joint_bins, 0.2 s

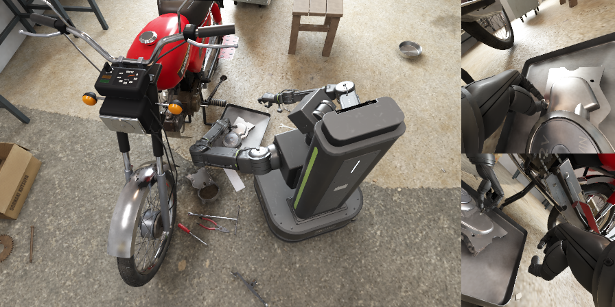R joints 72 29 -102 86 27 -18 54, 583 10 132, 24 24 -94, 65 68 34, 8, tips 14 25 90, 15 54 92, 5 36 63, -8 34 56, -18 33 50. L joints 58 54 -92 88 52 -24 49, 542 233 52, -4 -25 -97, -99 16 0, 0, tips 13 -31 105, 13 -47 105, 5 -38 54, -8 -35 49, -18 -34 44. Torso joints 15. Base. Camera -435 403 1551, 47 -7 -88, -28 -96 -7

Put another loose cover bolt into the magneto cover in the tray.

128 128 128 128 128 128 128 25 128 128 128 128 128 128 128 128 128 128 128 128 128 128 128 128 128 128 128 128 128 128 0 127 132 129 128 124 129 128 128 128 128 128 128 128 128 128 128 128 128 128
